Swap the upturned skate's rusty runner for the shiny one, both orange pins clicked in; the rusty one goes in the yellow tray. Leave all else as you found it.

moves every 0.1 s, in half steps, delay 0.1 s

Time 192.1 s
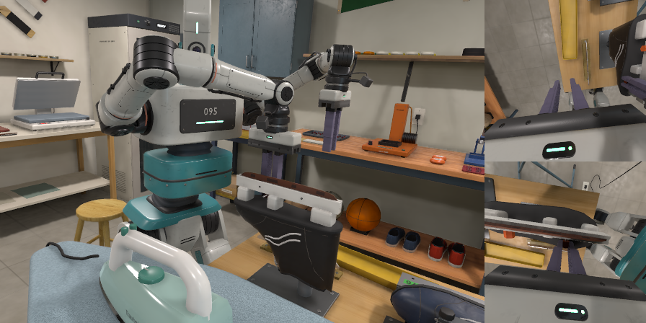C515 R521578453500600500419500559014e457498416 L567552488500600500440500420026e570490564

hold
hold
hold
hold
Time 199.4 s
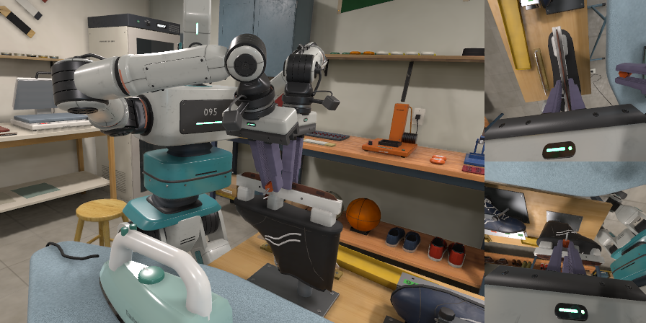C515 R517555408526590535419501559014e428510399 L530564433500600500440500420018e549488506

hold
hold
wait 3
L500454500
L500414500
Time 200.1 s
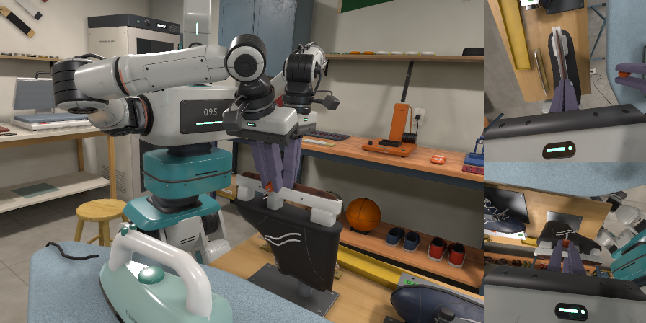C515 R517555408526590535419501559014e428510399 L530564433500600500440500420002e549488506

L500428500
hold
L500500500
hold
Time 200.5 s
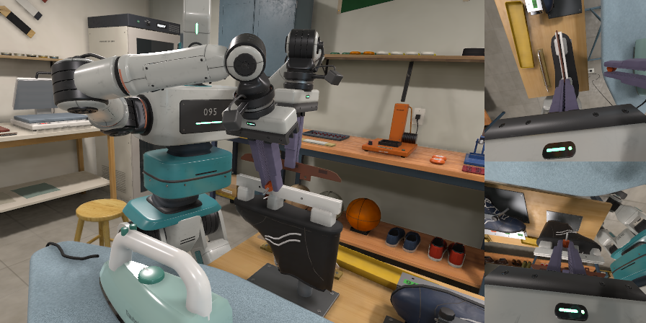C515 R517555408526590535419501559014e428510399 L530551434500600500440500420002e547485507

L503500502
L525500513e512496514
L555504527e528496530
L576512538e541502542
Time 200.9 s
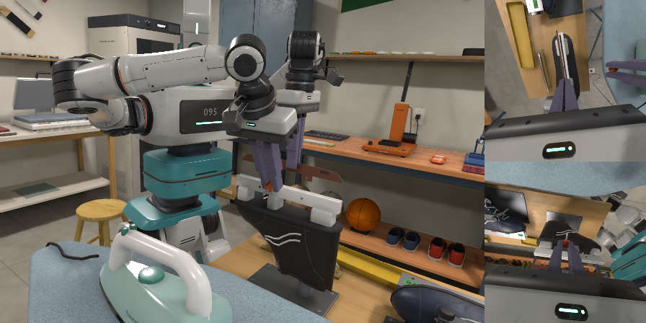C515 R517555408526590535419501559014e428510399 L532552435500600500440500420002e548485508

L587522543503500500500e546512543
L588538538504502498500e543520533
L582552529505504496500e536526521
L577564523506504495500e530530509
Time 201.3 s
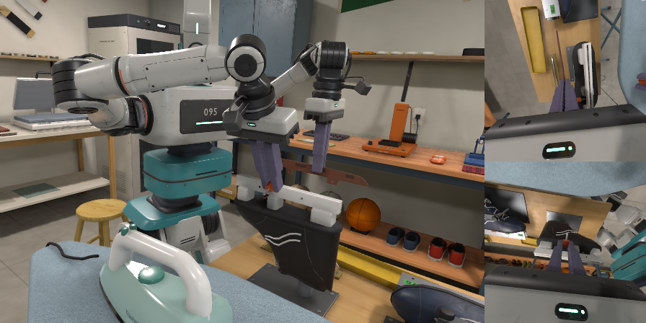C515 R517555408526590535419501559014e428510399 L551557443500600501440501420002e558487517

L575572519506504495500e528534503
L573574515506504495500e524536500
L573572515506504495500e522536501
L572572517505506493500e527546500
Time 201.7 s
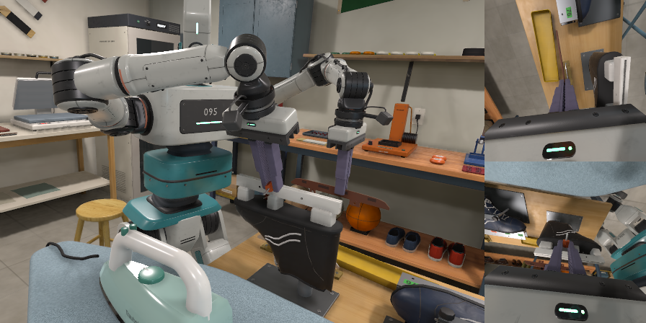C515 R517555408526590535419501559014e428510399 L568573447504600506437507422002e565495518

L573572518505506493500e530556502
L572574517506504495500e521552498
L571572514506504495500e519558494
L569574510503504495500
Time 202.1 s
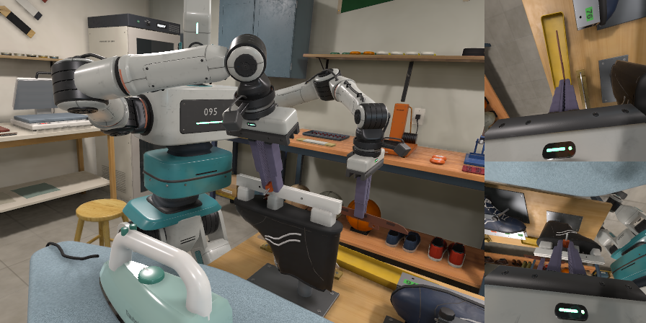C515 R518555408526590535419501559014e428510399 L584590451508599510435513425002e570506517

L563578505503502495500
L548570498502502497500
L533556489
L514530490
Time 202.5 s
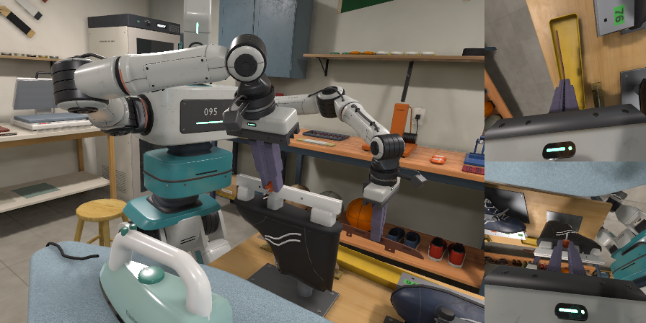C515 R518555408526590535419501559014e428510399 L598607452511599513433517427002e572519514

hold
hold
L500498500
L501502498
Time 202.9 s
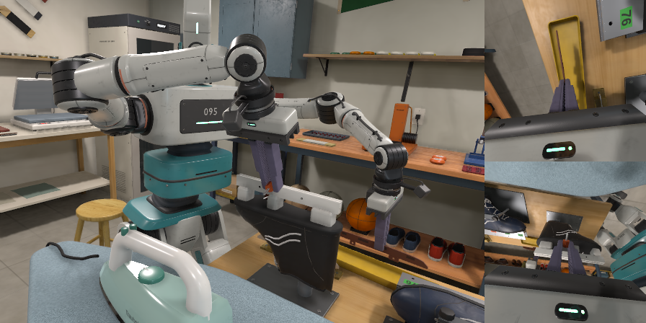C515 R517555408526590535419501559014e428510399 L600610451511599512433517427002e572523512

L500518497
L500536497
L500544497
L500542497
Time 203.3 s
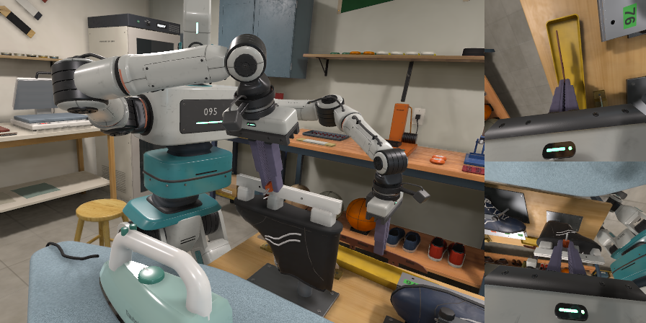C515 R517555408526590535419501559014e428510399 L600615451511599512433517427002e572525511

L501532498
L500524500500500500512
hold
L500502500
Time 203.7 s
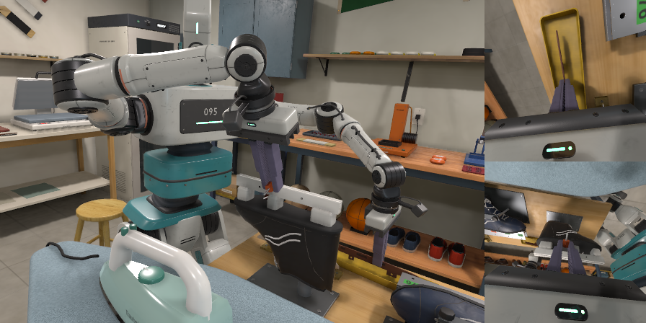C515 R517555408526590535419501559014e428510399 L600623450511599512433517427002e571531509

hold
hold
hold
hold
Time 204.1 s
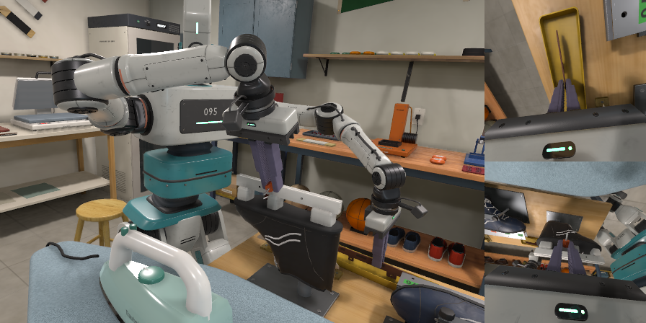C515 R517555408526590535419501559014e428510399 L600623450511599512433517427014e571531509

hold
L500500500
L495504497
L491510491
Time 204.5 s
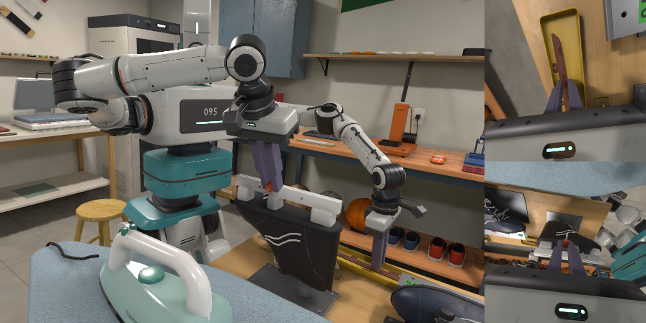C515 R517555408526590535419501559014e428510399 L600623450511599512433517427014e571531509

L493512490
L493510490e492502487
L490508490
L490508490
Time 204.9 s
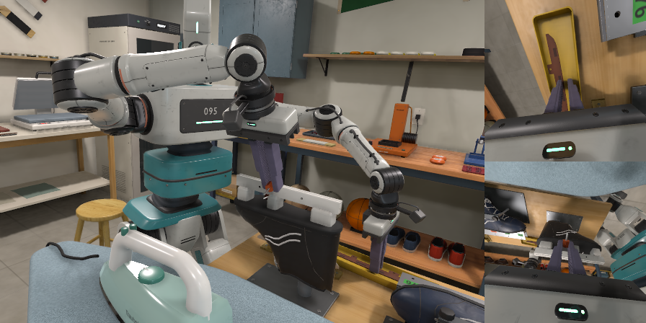C515 R517555408526590535419501559014e428509399 L598625448511599512433517427014e569532507

L495506494
hold
hold
L500470500
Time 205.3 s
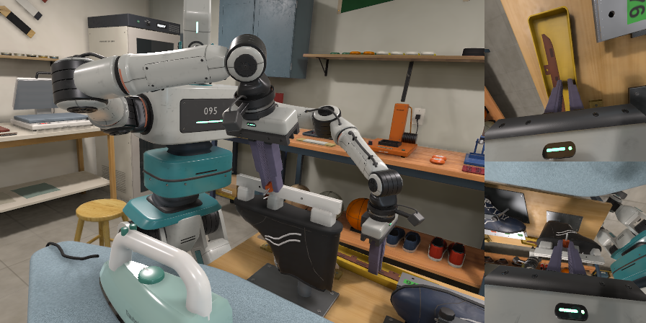C515 R517555408526590535419501559014e428509399 L597626447511599512433517427014e568533506

L493440503500500500510
L469434509496496502500
L437448519494494505500e522440545
L415470525491492509500e521448550
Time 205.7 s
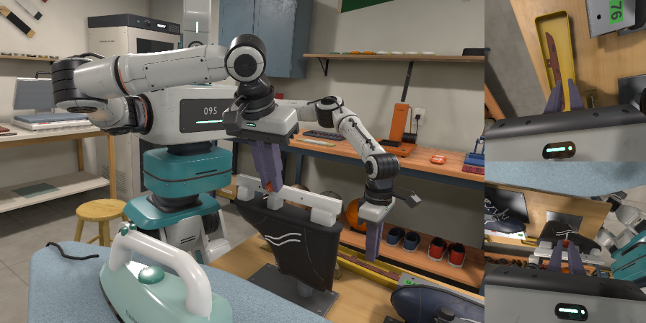C515 R517555408526590535419501559014e428509399 L592615448510599510434515426024e571525510

L403490529490492510500e520464551
L397498530490492510500e516474543
L396502531491492509500e512480535
L399506531494494508500e507486525
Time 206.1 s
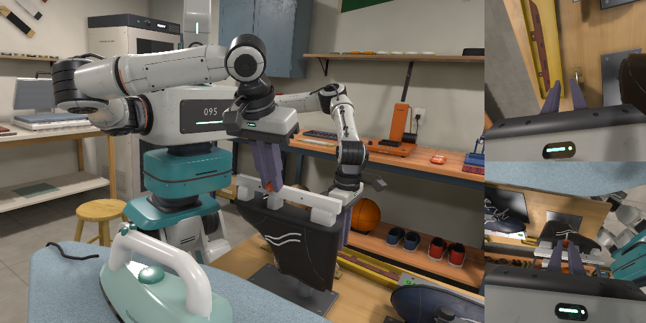C515 R517555408526590535419501559014e428510399 L571612455504600503438505421024e575516520

L402510531495496507500e502488514
L417512527e497490500
L436512521500498503500e496496492
L465508512e497500493
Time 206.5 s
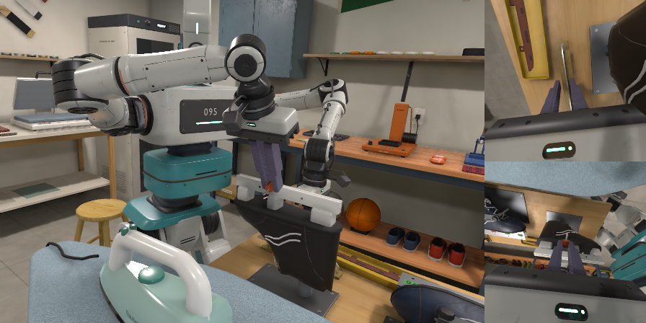C515 R517555408526590535419501559014e428510399 L551614461501600500440501420024e576513524

hold
hold
hold
L494514505499500502494
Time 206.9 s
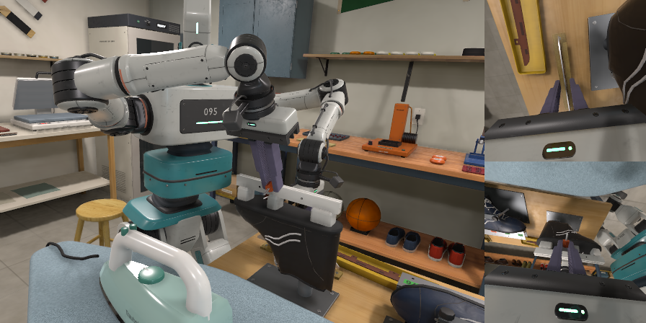C515 R517555408526590535419501559014e428510399 L548615462500600500441501419024e575512523

L487528511498500499500
L486532512497500498500
L486528510
L491516506
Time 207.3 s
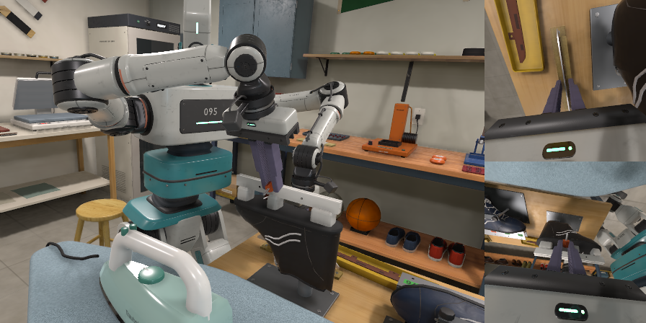C515 R517555408526590535419501559014e428510399 L546620464501600499441500419018e576514522

L498506503
hold
L500500500500500500482
hold
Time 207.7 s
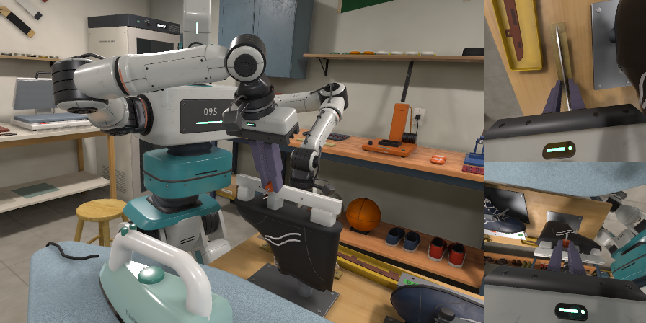C515 R517555408526590535419501559014e428510399 L545622465501600499441500420007e576516522

hold
hold
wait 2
L503480500
L503462500e497474510
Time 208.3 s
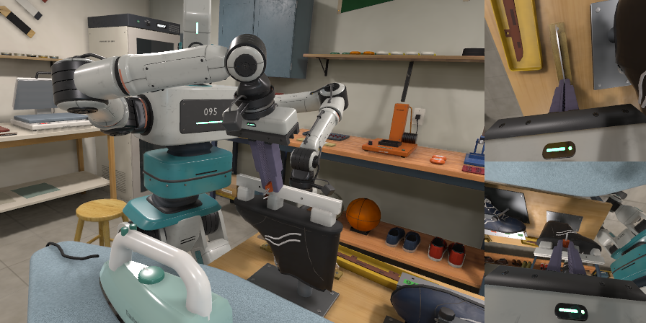C515 R517555408526590535419501559014e428510399 L545622465501600499440499420002e576516522

L502456501
L502462501
L500476497
L498490499
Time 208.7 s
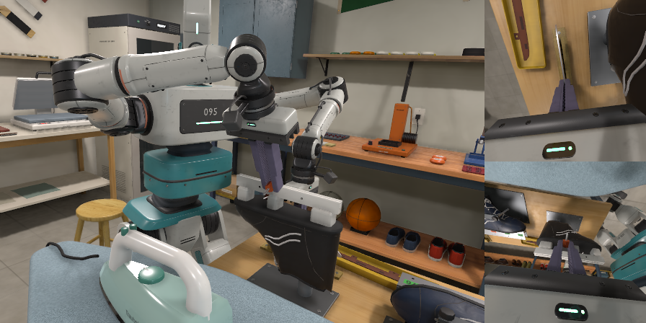C515 R517555408526590535419501559014e428510399 L545613465501600499441500419002e575511525

hold
hold
L499472492
L496442485
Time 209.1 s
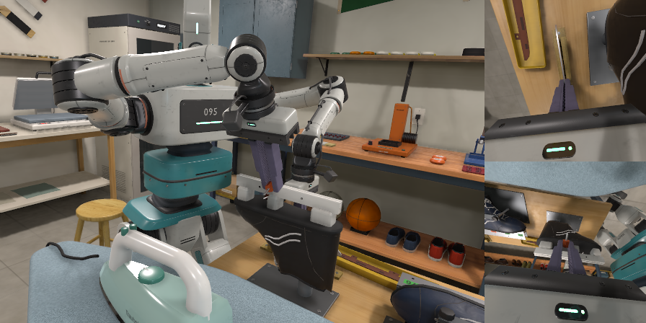C515 R517555408526590535419501559014e428510399 L545612465501600499441500419002e575510525

L497420480
L494408478e483456503
L493402475e480454500
L493402475e480460500
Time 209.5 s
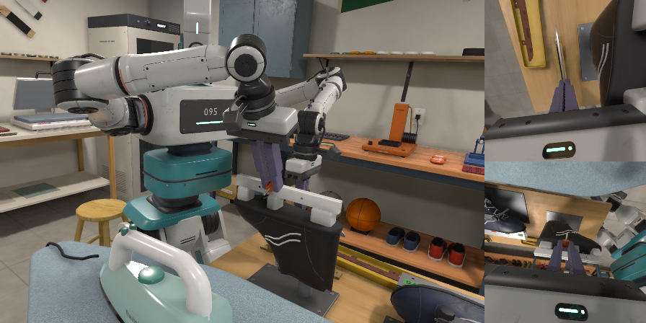C515 R517555408526590535419501559014e428510399 L544593460501600499441499420002e573503526

L493404475e480464498
L493404475e479466495
L495404477e477466494
L491406474e474466489
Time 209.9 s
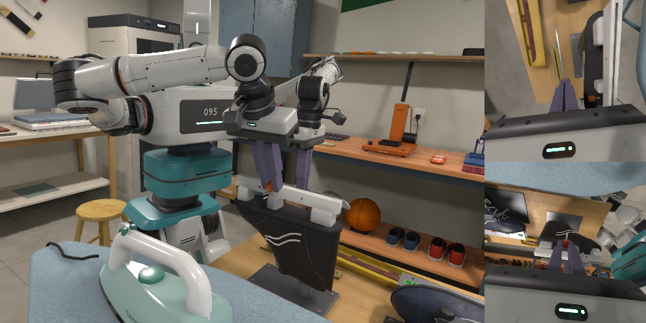C515 R517555408526590535419501559014e428510399 L542572455501600499441500419002e569495525

L483412466e466470476
L471424455
L453452442
L443480435
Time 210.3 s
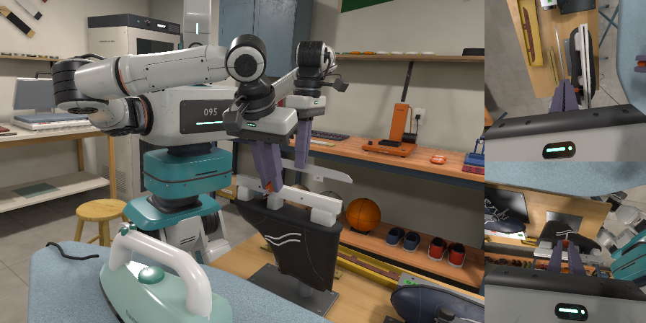C515 R517555408526590535419501559014e428510399 L537554446501600499441500419002e561488520

L451510445500502497500
L468526462e475506463
L486518482e489502485
hold
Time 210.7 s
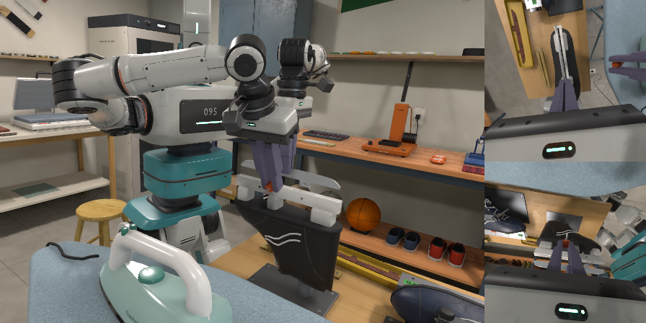C515 R517555408526590535419501559014e428510399 L528556435502600499440501420002e552489507

L500500500
hold
hold
L503504500
L504510498500500503500
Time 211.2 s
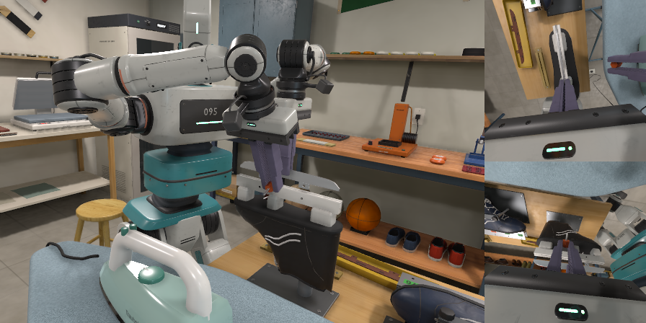C515 R517555408526590535419501559014e428510399 L528556435502600499440500420002e552489507

L503512500
L502512501
L500508500
hold
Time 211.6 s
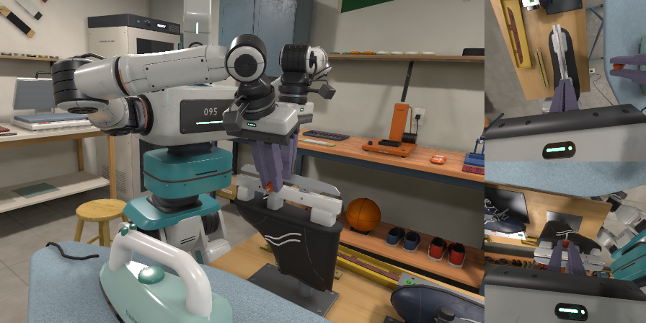C515 R517555408526590535419501559014e428510399 L528559435501600499440499420002e553490507

hold
hold
L499510502
L499520502
